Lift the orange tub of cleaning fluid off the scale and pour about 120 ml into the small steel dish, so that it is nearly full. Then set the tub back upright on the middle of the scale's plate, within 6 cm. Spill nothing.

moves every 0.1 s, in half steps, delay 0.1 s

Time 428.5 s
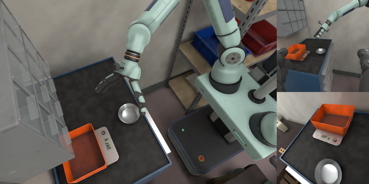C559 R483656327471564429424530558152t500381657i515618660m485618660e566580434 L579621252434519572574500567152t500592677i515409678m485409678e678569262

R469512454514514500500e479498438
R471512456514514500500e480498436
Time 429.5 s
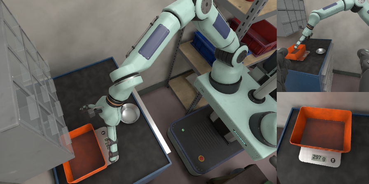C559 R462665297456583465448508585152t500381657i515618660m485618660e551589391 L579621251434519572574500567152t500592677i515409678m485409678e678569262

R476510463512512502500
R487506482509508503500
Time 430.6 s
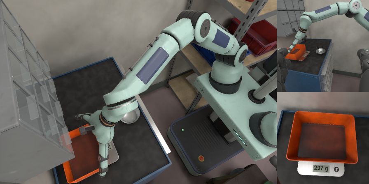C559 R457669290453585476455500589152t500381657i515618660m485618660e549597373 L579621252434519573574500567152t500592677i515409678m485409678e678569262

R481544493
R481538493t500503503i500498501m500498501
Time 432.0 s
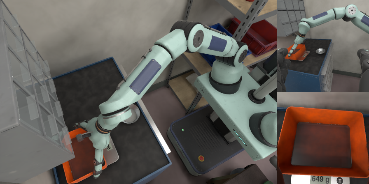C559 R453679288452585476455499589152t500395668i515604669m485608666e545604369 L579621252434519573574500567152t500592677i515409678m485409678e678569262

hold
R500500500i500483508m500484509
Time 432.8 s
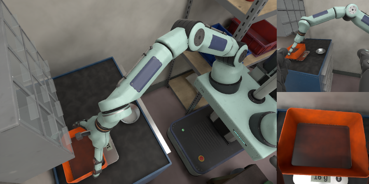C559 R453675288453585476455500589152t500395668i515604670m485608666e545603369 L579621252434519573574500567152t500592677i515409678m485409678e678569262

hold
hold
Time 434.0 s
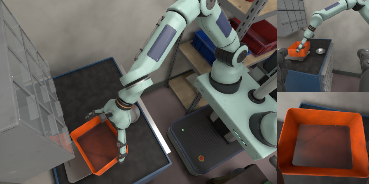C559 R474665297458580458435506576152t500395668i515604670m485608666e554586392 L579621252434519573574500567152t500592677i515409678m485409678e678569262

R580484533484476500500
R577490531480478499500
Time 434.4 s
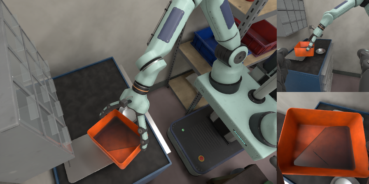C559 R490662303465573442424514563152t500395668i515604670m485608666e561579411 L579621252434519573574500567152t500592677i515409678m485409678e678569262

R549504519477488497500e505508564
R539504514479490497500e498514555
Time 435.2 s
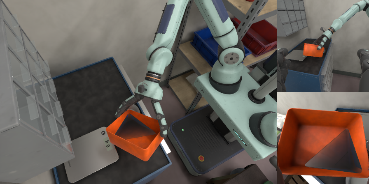C559 R506663309475553419418533547152t500395668i515604670m485608666e559587436 L579621252434519573574500567152t500592677i515409678m485409678e678569262

R501498506486500498500
R499496504492500499500
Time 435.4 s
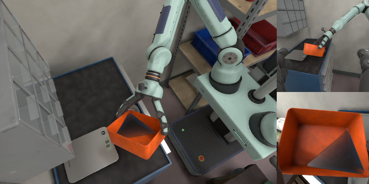C559 R506663310476549416419537545152t500396668i515604669m485609666e556592442 L579621252434519573574500567152t500592677i515409678m485409678e678569262

hold
hold
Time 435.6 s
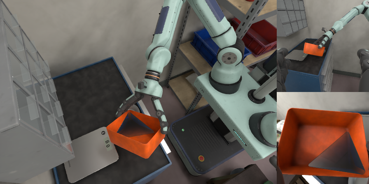C559 R506662310476547415419538544152t500396668i515604669m485609666e555595444 L579621252434519573574500567152t500592677i515409678m485409678e678569262

R502500500498500500500
hold
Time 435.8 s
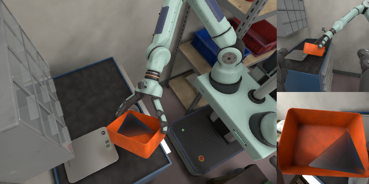C559 R506662310476547415419538544152t500396668i515604669m485609666e555595445 L579621252434519573574500567152t500592677i515409678m485409678e678569262

hold
R500498500
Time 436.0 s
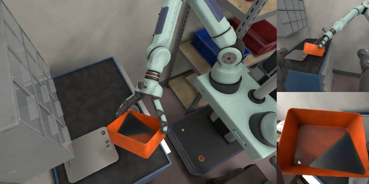C559 R506663310476546415419538544152t500396668i515604669m485609666e554596445 L579621252434519573574500567152t500592677i515409678m485409678e678569262

Ri500480508
hold
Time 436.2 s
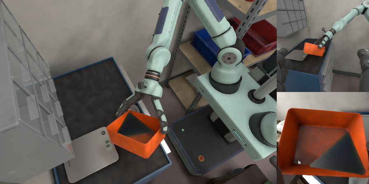C559 R506663310476546415419538544152t500396668i515604669m485609666e554596445 L579621252434519573574500567152t500592677i515409678m485409678e678569262

R500500502496498499500
R501500504492498499500
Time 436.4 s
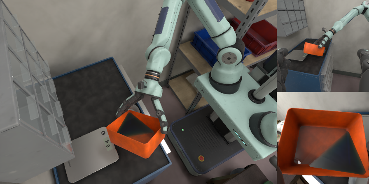C559 R506662310476546415419538544152t500396668i515604669m485609666e554596445 L579621252434519573574500567152t500592677i515409678m485409678e678569262

R499500506490500498500
R501498506488500498500
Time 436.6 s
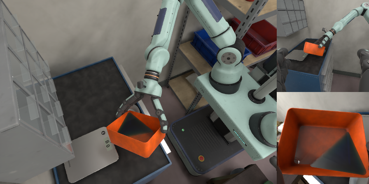C559 R506663311477543413419541542152t500396668i515604669m485609666e553599447 L579621252434519573574500567152t500592677i515409678m485409678e678569262

R501500508486500498500
R499500510484500498500
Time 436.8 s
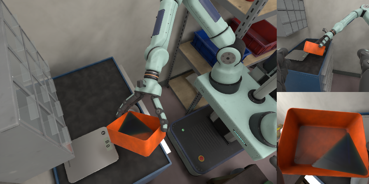C559 R506662311477540411419543540152t500396668i515604669m485609666e551602450 L579621251434519573574500567152t500592677i515409678m485409678e678569262

R498500510483500496500
R499500508486498498500m500486507
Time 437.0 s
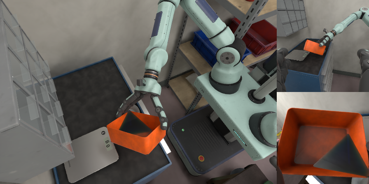C559 R506662312477535409420547538152t500396668i515604669m485609666e549608454 L579621252434519573574500567152t500592677i515409678m485409678e678569262

R499498506488498500500
R499498506490500499500i500484507m500481509
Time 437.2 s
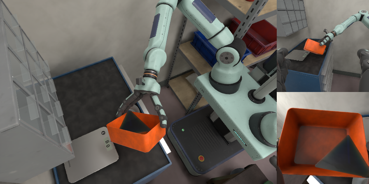C559 R506662313478531407420549535152t500396668i515604669m485609666e548615458 L579621252434519573574500567152t500592677i515409678m485409678e678569262

R501498504494500499500
R500500502496500499500
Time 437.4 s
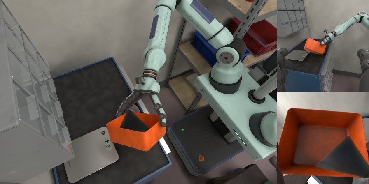C559 R505662314478528406420551533152t500396668i515604669m485608666e547619460 L579621252434519573574500567152t500592677i515409678m485409678e678569262

R500498502496500499500
R501498504496500499500
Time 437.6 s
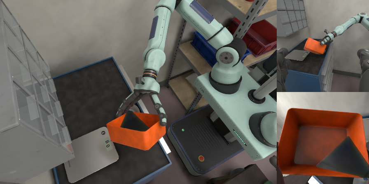C559 R505662314478527406421551533152t500395668i515604669m485608666e546621461 L579621252434519573574500567152t500592677i515409678m485409678e678569262

R501498504496500501500
R500500502496500501500
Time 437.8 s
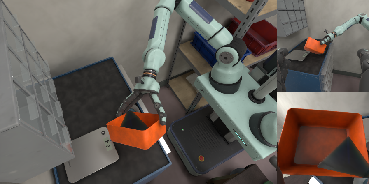C559 R505662314479525406421552532152t500395668i515604669m485608666e546622462 L579621252434519573574500567152t500592677i515409678m485409678e678569262

R498500502494500499500
hold
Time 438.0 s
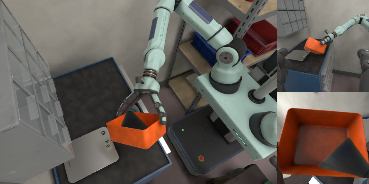C559 R505662314479524405421553531152t500395668i515604669m485608666e546624463 L579621252434519573574500567152t500592677i515409678m485409678e678569262

R499498504496500501500
R500498502496500501500
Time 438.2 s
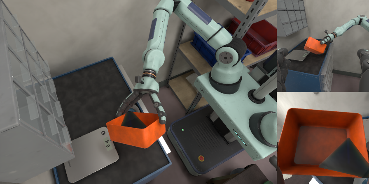C559 R505662315479523405421554530152t500395668i515604669m485608666e546627463 L579621252434519573574500567152t500592677i515409678m485409678e678569262

R500500502496500499500
R500500502494500499500
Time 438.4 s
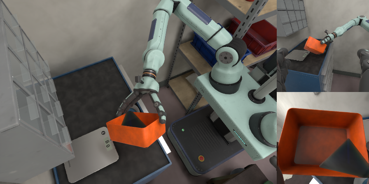C559 R505662315479521405421554530152t500395668i515604669m485608666e545628464 L579621252434519573574500567152t500592677i515409678m485409678e678569262

R501498504
R501498504496500501500
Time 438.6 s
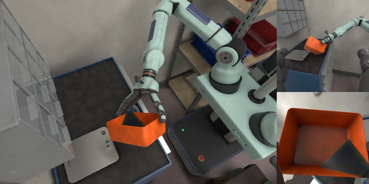C559 R505662315479519404422555528152t500395668i515604669m485608666e545631465 L579621252434519573574500567152t500592677i515409678m485409678e678569262

R501500504496500501500
R498500502496500499500
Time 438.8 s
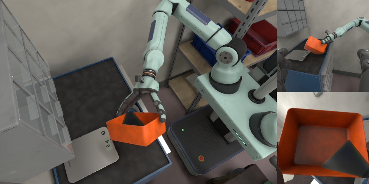C559 R505662316479518404422555528152t500395668i515604669m485608666e545632466 L579621252434519573574500567152t500592677i515409678m485409678e678569262

R498500502496500499500
R500498502496500499500
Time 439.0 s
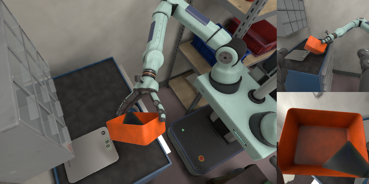C559 R505662316479517404422556527152t500395668i515604669m485608666e545634466 L579621252434519573574500567152t500592677i515409678m485409678e678569262

R501500504494500501500
R501500504494500501500
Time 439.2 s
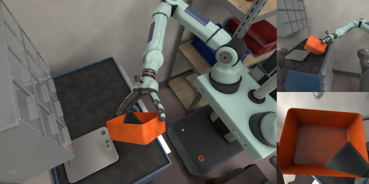C559 R505662316479516404422557526152t500395668i515604669m485608666e545636467 L579621252434519573574500567152t500592677i515409678m485409678e678569262

hold
R500498502496500499500
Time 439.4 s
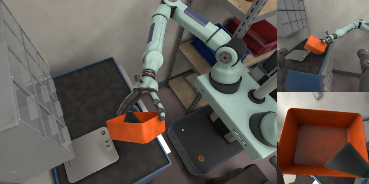C559 R505662316479514403422558525152t500395668i515604669m485608666e545639468 L579621252434519573574500567152t500592677i515409678m485409678e678569262

R500498502496500499500
R499500504496500499500
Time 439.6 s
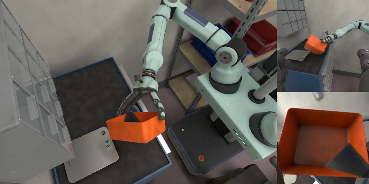C559 R505662317479513403423558525152t500395668i515604669m485608666e544640468 L579621251434519573574500567152t500592677i515409678m485409678e678569262

R499500504496500499500
R499500504494500501500
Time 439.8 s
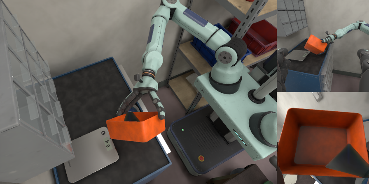C559 R505662317479512403423559524152t500395668i515604669m485608666e544642469 L579621252434519573574500567152t500592677i515409678m485409678e678569262

R500500502494500501500
R500500502
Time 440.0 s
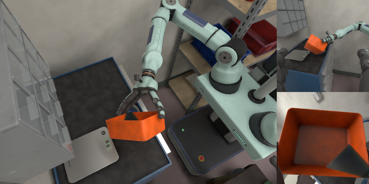C559 R504662317479510403423559523152t500395668i515604669m485608666e544645470 L579621252434519573574500567152t500592677i515409678m485409678e678569262

R500500502496500499500
R501500504496500499500
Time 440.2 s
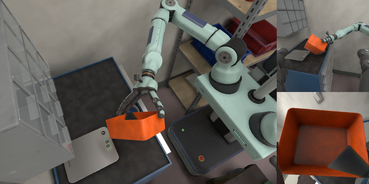C559 R504662318479509403423560522152t500395668i515604669m485608666e544647470 L579621252434519573574500567152t500592677i515409678m485409678e678569262

R501500504496500499500
R501500504496500501500
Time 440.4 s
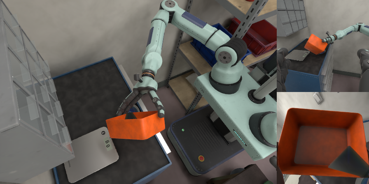C559 R504662318479507403423561521152t500395668i515604669m485608666e545649470 L579621252434519573574500567152t500592677i515409678m485409678e678569262

R500500502496500501500
R498500502496500499500
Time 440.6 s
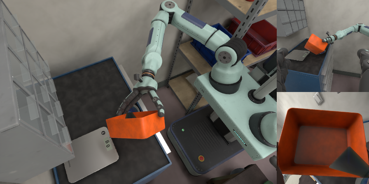C559 R505662318479506402423561520152t500395668i515604669m485608666e545651471 L579621252434519573574500567152t500592677i515409678m485409678e678569262

R498500502496500499500
R500500502
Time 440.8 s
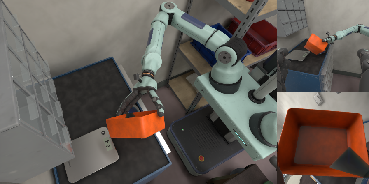C559 R504662319479505402424562519152t500395668i515604669m485608666e545653471 L579621252434519573574500567152t500592677i515409678m485409678e678569262

R502498500500500500500
R501498496506500501500
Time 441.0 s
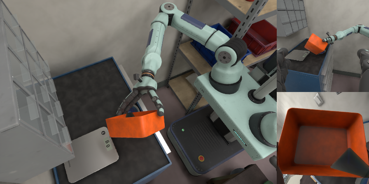C559 R504662319479504402424562519152t500395668i515604669m485608666e545655471 L579621252434519573574500567152t500592677i515409678m485409678e678569262

R502496490513500504500
R504496485519500505500
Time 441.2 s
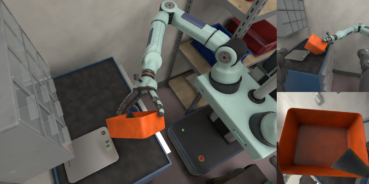C559 R504662318479507403423561521152t500395668i515604669m485608666e545652471 L579621252434519573574500567152t500592677i515409678m485409678e678569262

R503496481525500504500
R503496481527500504500
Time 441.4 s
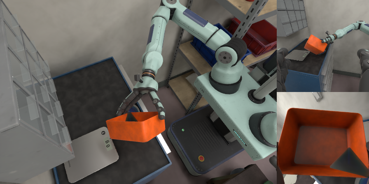C559 R505662316479514403422558525152t500395668i515604669m485608666e544643469 L579621252434519573574500567152t500592677i515409678m485409678e678569262

R504496483525500506500
R502498488521500505500
